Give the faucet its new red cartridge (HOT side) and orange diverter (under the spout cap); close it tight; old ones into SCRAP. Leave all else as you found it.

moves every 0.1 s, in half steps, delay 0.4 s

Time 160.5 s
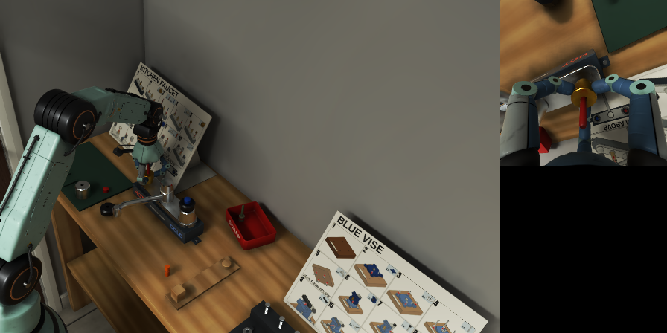C539 R446761547500600500523500597029t500478632i521509632m482514632e414659476

R500496502500520500500
hold
hold
Rt500516489i474491481m520483481
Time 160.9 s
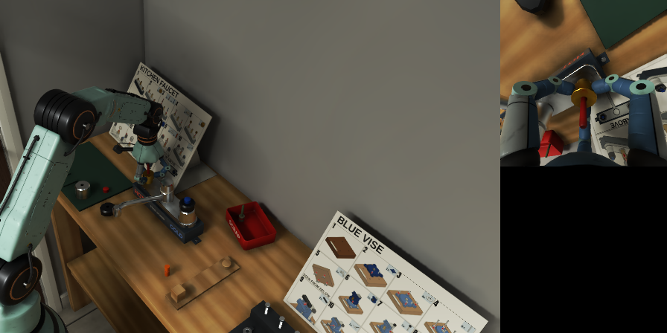C539 R446761547500600500540500592029t500478632i521509632m482513632e414659476

Rt500506497i490497496m507493496
Rt500499500i501500500m499500500
Rt500497500i502502500m497501500
Rt500495500i504503500m496502500
Rt500489503i512509506m487506505
Rt500488505i510507506m488505506
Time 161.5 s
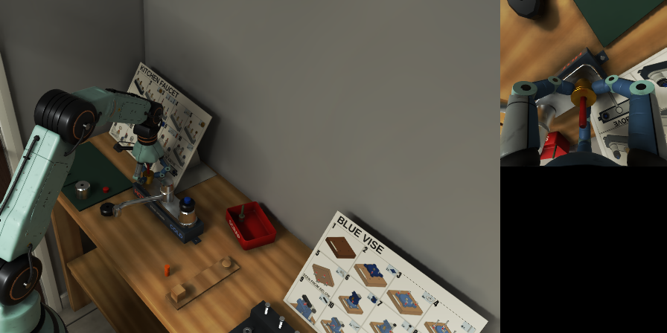C539 R446761547500600500545500590030t500477632i521509632m482513632e414659476

Rt500493504i506505504m491503504
hold
Rt500501500m499499500
Rt500501500
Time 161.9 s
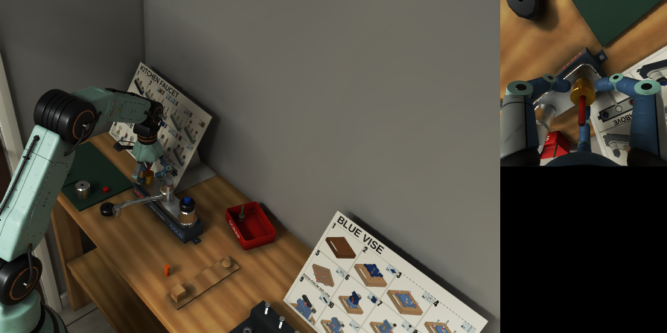C539 R446761547500600500545500589048t500468634i529515636m474517635e414659476

R500490498500496500500
R500478498500492500500t500499501
R500458500500488500500
R500444502500484500500
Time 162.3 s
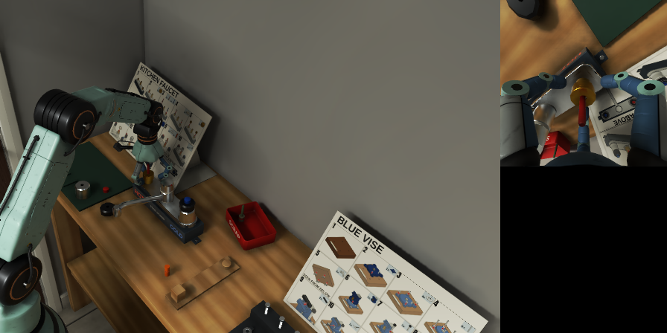C539 R446761547500600500545500589057t500464637i532518638m468518638e414659476

R500436500500482500500
R498434500500480500500
R490442499498482500500
R476456497498482500500
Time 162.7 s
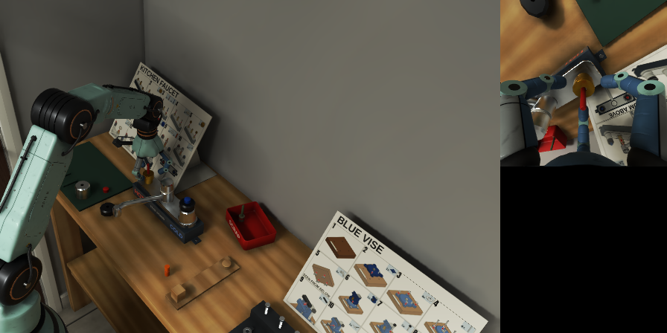C539 R446754547500600500539500592057t500464638i532518638m468518638e413658474

R454468495500482500500
R431476492500482500500
R413486489500482500500
R401498488500482500500
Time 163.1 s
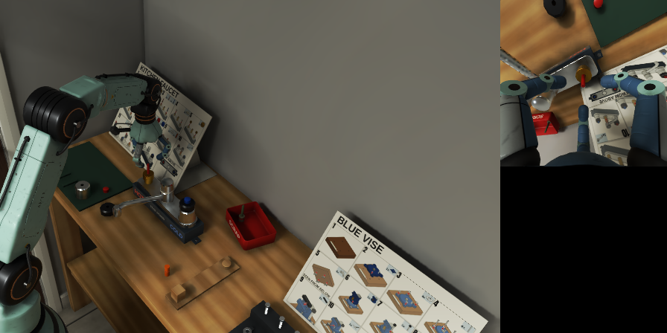C539 R444741546500600500526500597057t500463638i532518638m468518638e411655470

R397510488500482500500
R397520488500482502500
R403536488498482502500
R409548489498482502500
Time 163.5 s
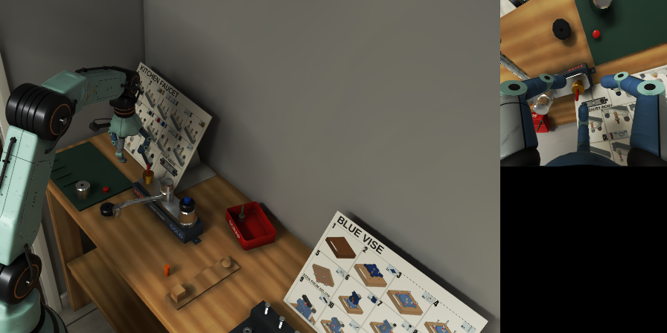C539 R428737544500600500512500599057t500463638i532518638m468518638e405650465

R425560492500482502500
R442566493500482502500
R462562494500482502500
R480552497500482500500
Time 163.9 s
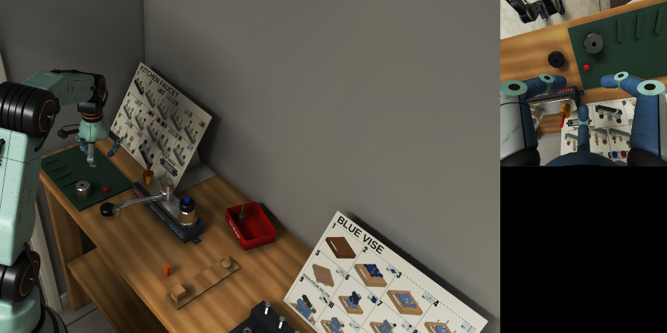C539 R406743542501600500498500600057t500463638i532518638m468518638e399647462

R490540499500486500500
R496526500500490502500
R500512500
R502504500
